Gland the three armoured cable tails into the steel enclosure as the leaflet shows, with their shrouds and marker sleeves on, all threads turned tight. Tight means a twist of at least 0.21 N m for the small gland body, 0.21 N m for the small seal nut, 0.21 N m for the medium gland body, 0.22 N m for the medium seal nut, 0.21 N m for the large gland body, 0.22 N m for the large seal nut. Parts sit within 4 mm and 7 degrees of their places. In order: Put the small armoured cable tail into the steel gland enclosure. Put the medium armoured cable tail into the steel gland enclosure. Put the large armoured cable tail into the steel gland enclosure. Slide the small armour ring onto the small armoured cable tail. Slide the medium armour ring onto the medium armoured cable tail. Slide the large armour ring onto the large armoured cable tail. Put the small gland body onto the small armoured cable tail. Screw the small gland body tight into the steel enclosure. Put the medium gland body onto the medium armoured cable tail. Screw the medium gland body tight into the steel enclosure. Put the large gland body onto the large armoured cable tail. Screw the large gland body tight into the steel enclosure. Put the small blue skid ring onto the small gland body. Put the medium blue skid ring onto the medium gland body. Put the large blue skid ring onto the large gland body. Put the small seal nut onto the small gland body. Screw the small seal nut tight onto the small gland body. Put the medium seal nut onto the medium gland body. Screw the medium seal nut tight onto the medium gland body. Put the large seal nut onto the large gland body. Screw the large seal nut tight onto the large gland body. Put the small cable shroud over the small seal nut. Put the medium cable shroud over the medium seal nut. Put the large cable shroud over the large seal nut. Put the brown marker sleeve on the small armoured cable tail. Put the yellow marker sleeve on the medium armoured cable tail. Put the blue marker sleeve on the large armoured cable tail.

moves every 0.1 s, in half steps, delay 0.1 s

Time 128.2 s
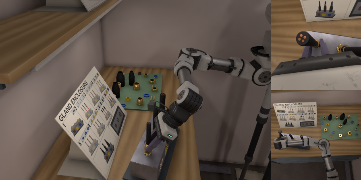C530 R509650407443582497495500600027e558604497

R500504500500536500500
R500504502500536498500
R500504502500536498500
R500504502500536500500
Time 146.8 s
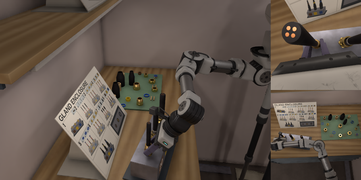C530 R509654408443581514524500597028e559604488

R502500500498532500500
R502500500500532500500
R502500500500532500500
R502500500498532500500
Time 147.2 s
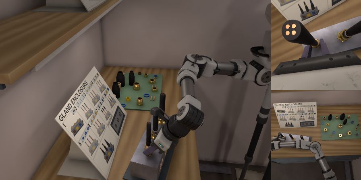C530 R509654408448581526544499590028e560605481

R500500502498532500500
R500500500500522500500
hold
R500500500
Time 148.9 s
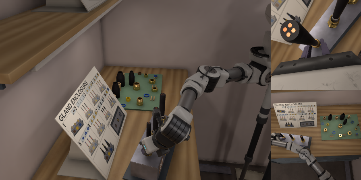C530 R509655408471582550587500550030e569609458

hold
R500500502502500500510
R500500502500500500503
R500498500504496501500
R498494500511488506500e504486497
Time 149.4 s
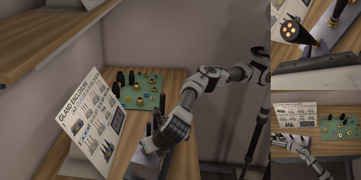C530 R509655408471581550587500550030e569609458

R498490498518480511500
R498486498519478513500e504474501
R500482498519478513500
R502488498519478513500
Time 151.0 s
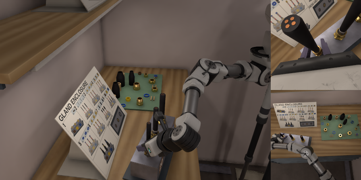C530 R504654412449565556574499568034e568603463

R511492480
R514492477
R514492475
R517494472
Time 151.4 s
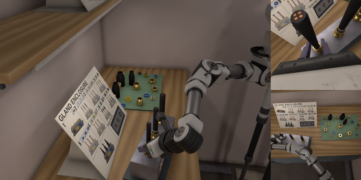C530 R506653410449565557574499567035e569603460

R518496476
R516498485
R513500492496492499500
R504502497495480495500
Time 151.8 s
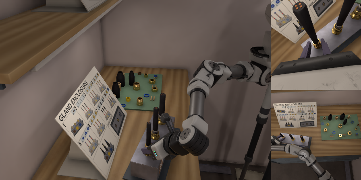C530 R510652407449565556573499568033e570603458

R498504500493470493500
R498504500492466491500
R498506500492466489500
R496506501492466489500
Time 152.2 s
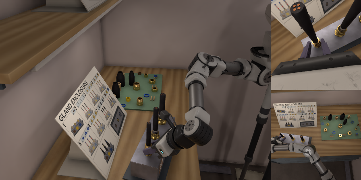C530 R510653407441570541556499583033e566599468

R494508501494466491500e481500561
R494508503496466491500e482504558
R492510503496466491500e488496555
R492510501496466489500e491496550
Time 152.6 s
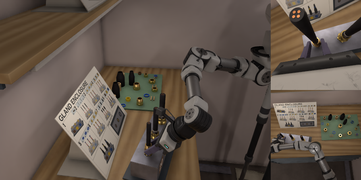C530 R509653407439576523534500594033e563597480

R498504498496466489500
R500504498498468490500
R500504498499474492500
hold
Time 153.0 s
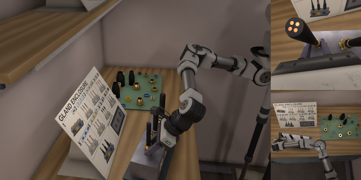C530 R509654407441581506510500599033e561596490

hold
hold
R500500500500500500467
hold
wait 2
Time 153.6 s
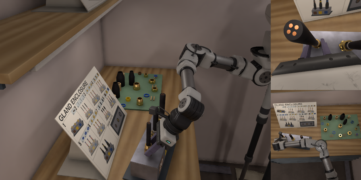C530 R509654407442581504507500600033e561597492

hold
hold
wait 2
R500500498498512500500
R500500498498524500500
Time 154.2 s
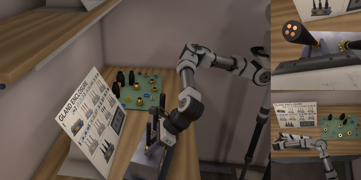C530 R509654407442581505508500600029e561597492

R502500498500530500500
R502500498500530500500
R502500498500530500500
R504500497500530500500
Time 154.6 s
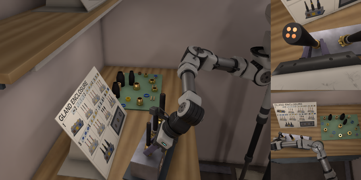C530 R508655408444581517529500596028e561597485

R506500497498532500500
R506500497498532500500
R504500497500532500500
R502500498500530500500
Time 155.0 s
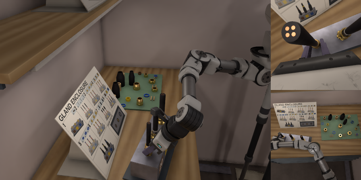C530 R509655408449581529549500587029e563599478

R502500498498520500500
R501500496498508500500
hold
hold
R500500498498514500500
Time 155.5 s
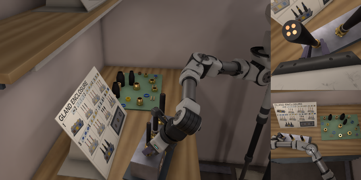C530 R509655408453581535558499581030e564601473

R502502498498524500500
R502500498500530500500
R502500498500530500500
R500500498498530500500
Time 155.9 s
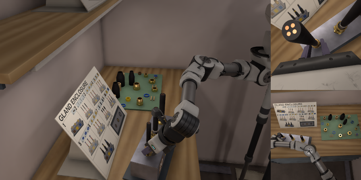C530 R509655408458581541569499573031e565602468

R500500500498530502500
R500500500500530502500
R502502500500528500500
hold
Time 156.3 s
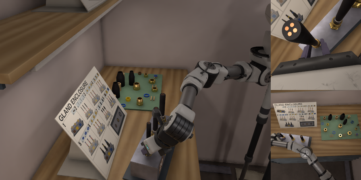C530 R509655408468581549583499556031e568606460

R500502500500506500500
hold
hold
R500500500500500500510
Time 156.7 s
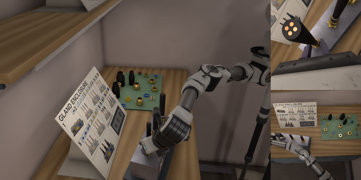C530 R510655408472581551587499550030e570607457

R500502500500500500503
R500500500500498502500
R498498500507490505500
R498492500516482509500
R500492498519476513500
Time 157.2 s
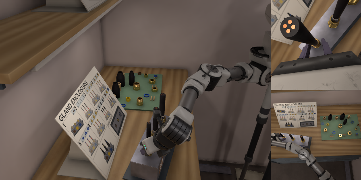C530 R509655408469580551585499553033e569606458

R500492498519476515500
R498492500519476515500
R500492498519474515500
R500492498517476517500
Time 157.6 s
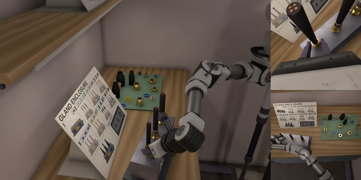C530 R509653408452568555574499567033e569604460

R502494500515478516500
R506496501508486509500
R509500504
R498502511
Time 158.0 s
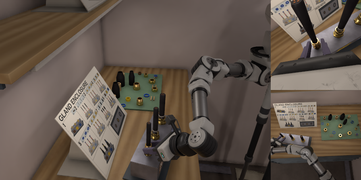C530 R510652408437557552563499577033e568600463

R487504517
R480506522
R474510527
R473512529
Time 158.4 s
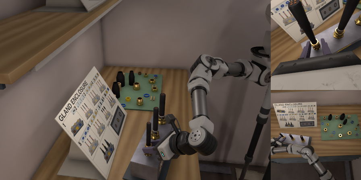C530 R509652409436557551562500578034e567600465

R476510523
R477508510
R482504493
R499498482
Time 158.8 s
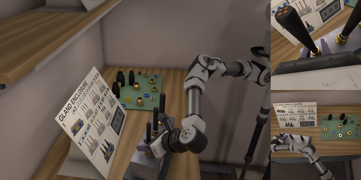C530 R503654413437557552563500577033e566601467

R515494481
R522490476
R527488471
R526490473
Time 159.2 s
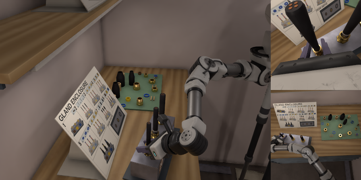C530 R505653411437557553563499577034e567602464

R526492475
R524494487
R520500500
R505504513
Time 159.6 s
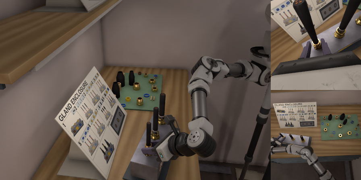C530 R509652408436557552563499578033e568601462

R485504519
R476506523
R474510527
R474512527
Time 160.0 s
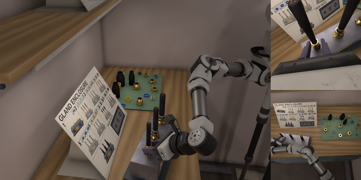C530 R509652409436557551562500578034e567600464

R476510523
R477506510
R481504495
R499498482
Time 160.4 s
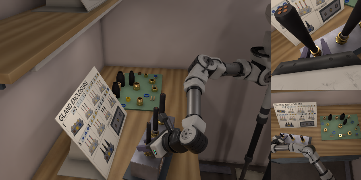C530 R503654413436557552563500578033e566601467

R515494481
R522490476
R526488473
R525490471
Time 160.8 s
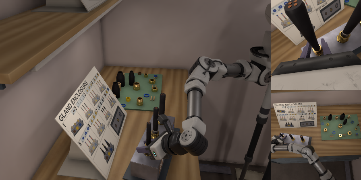C530 R505654411437557553563499577034e567602464

R524492473
R521494482
R517496491498496500500
R508502497495486493500
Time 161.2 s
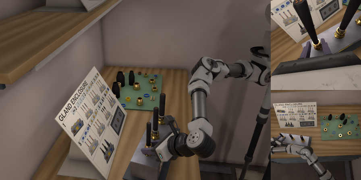C530 R509652408437556553564499577034e569601462

R502506498490474488500
R498504500489470486500
R496506501489468484500
R496508501490466481500
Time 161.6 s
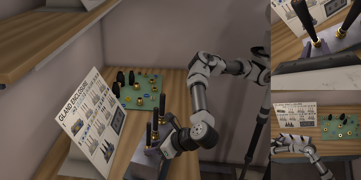C530 R510652407433563539550499586033e566597470

R494510503492466481500
R492512503493466483500
R496506499495466483500
R498502498495468483500
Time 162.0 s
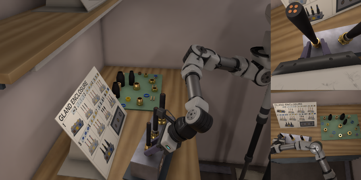C530 R509654407435574519528500596033e562595483

R498504498497470482500
R500504500498482490500
R500502500499494496500
hold
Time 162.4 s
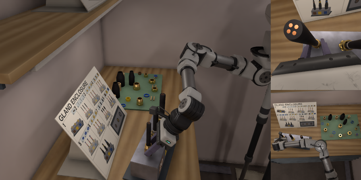C530 R509654407442581505508500600033e561595492

hold
R500500500500500500467
hold
hold
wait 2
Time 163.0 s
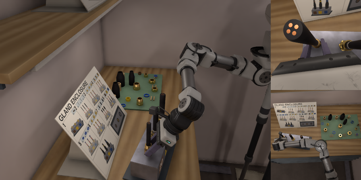C530 R509655407442581505508500600030e561595492

hold
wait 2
R500500498498512500500
R500500498498524500500
R502500498500530500500
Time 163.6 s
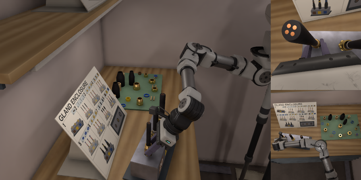C530 R509655407442581506511500599029e561595491

R502500498500530500500
R504500497500530500500
R504500497500530500500
R506502497498530500500
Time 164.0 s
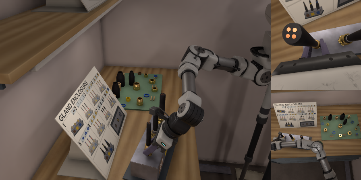C530 R508655408445581519532500595028e562597483

R504502497498530500500
R502502498500532500500
R502500498500530500500
R502500498498520500500
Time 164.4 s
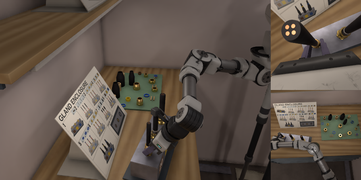C530 R509655408450581531552499586029e563599476

hold
hold
R502500498498502500512
hold
hold
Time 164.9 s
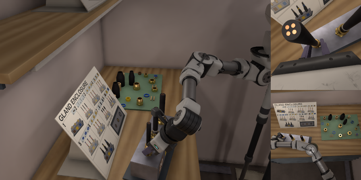C530 R509655408453581534558499581030e564600473

hold
R500502500500502500500
hold
hold
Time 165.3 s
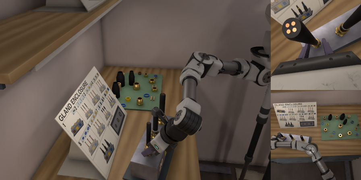C530 R509655408453581534559500581042e564600473

hold
R516486487
R533466478500498500500
R539436481500494500500
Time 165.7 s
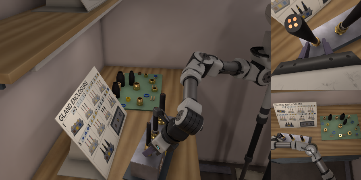C530 R511653406453581534559500581042e564599472

R535414493500492500500
R532404508500490498500
R530404519500490498500
R527410538500490500500
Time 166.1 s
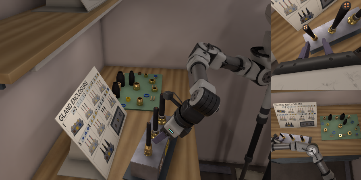C530 R519635406451582531553500585042e567590474

R524420555500490500504
R518436574500490500500
R512454587500492498500e497478596
R506472597502494498500e494496603
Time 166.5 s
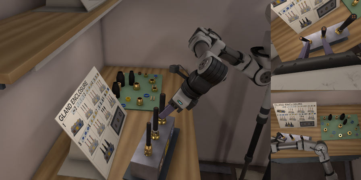C530 R524619419448581527546500589044e569578489

R498488602502496498500e501498606
R495498605500496500500e509496606
R493504605500496500500e515498605
R493510605e519504602
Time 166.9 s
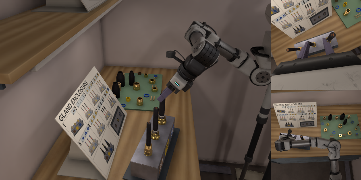C530 R524616441447581525543500590046e569577511

R493512603500498498500e522510600
R493512603e528512597
R493512603502496500500e533516593
R491514603502496500500
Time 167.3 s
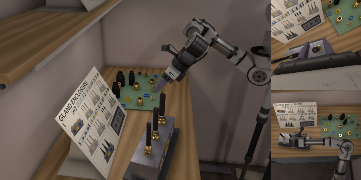C530 R522618463447582523541500591046e574579533

R490520601500496500500
R488528598500496500500
R483534595500494500500
R480544591500492498500
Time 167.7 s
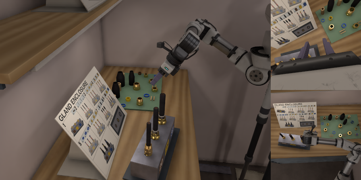C530 R519623484446581522537500593046e582584552

R477552588500492498500
R476560580500492500500
R473566572500492500500
R471574564500490500500
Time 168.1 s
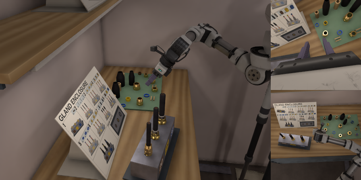C530 R514635502445582518532500595046e591593567

R468580559500490500500
R467584551500488500500
R467582543500488500500
R473572531500492500500
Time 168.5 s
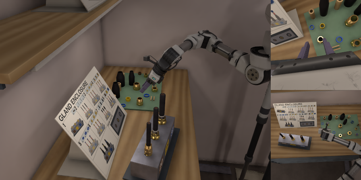C530 R507652514444582513524500597046e596605575

R480554522500494500500
R490530510
hold
R500500500
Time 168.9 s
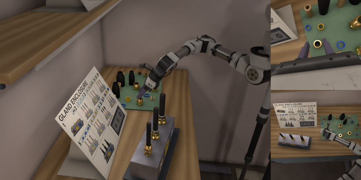C530 R503662518444582511520501598046e597612577

hold
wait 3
R500516500
R500534500
R498542500
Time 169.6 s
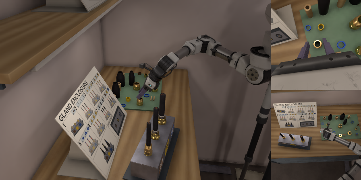C530 R503663518444582511520501598046e597613577

R500538500
R500526500
R500516500
hold
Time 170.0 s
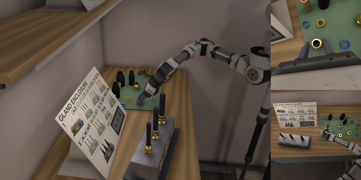C530 R503670518444582511520501598046e597617577

hold
R500500500500500500460
R500500500500500500460
R500500500500500500460
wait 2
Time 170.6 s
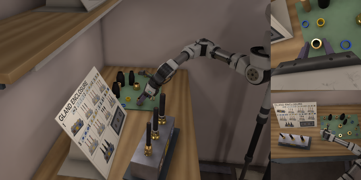C530 R503671518444582511520501598045e596617577

R500500500500500500490
R500500500500500500490
R500500500500500500490
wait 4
R504480487
R507456470500498500500
